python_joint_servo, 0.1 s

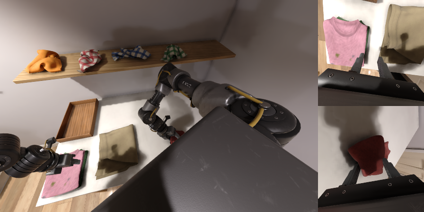R joints 74 19 -132 107 -73 2 50, 259 -295 819, -48 -38 -79, -61 -50 61, 66. L joints 89 37 -112 119 -65 -18 -41, 454 229 933, 12 -6 -99, -49 -87 0, 40. Torso joints 833. Base. Head -38 52. Camera 109 -46 1522, 48 -38 -79, -62 -79 0
right.servo_j([1.299, 0.329, -2.303, 1.868, -1.279, 0.029, 0.874])
right.gripper.move(0.066)
left.servo_j([1.548, 0.645, -1.958, 2.068, -1.133, -0.311, -0.712])
left.gripper.move(0.040)
torso.move(0.833)
base.move(0.000, 0.000, 0.000)
head.move(-0.664, 0.907)

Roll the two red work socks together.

right.servo_j([1.295, 0.329, -2.305, 1.863, -1.277, 0.026, 0.871])
right.gripper.move(0.063)
base.move(0.000, 0.000, -0.001)
